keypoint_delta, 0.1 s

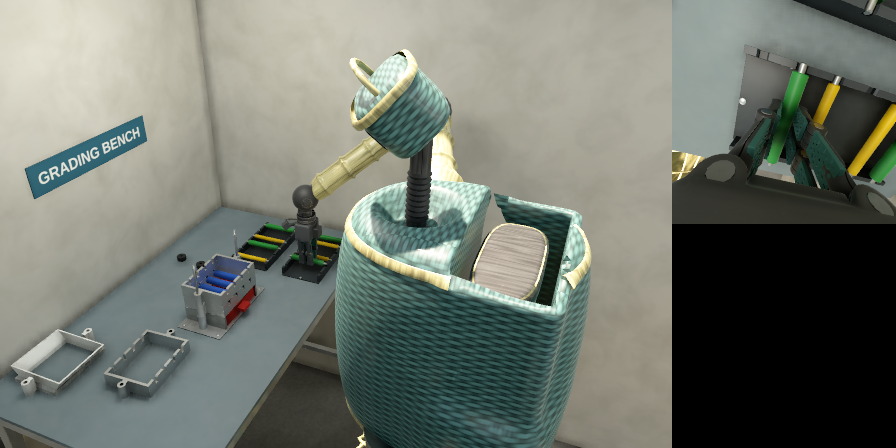R -106 1039 1584, 0 100 0, 38 0 92, 17. Base. Camera 1084, 0 50 87, 100 1 0

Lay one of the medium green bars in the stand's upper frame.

R489472490500499500496500490 B500500500
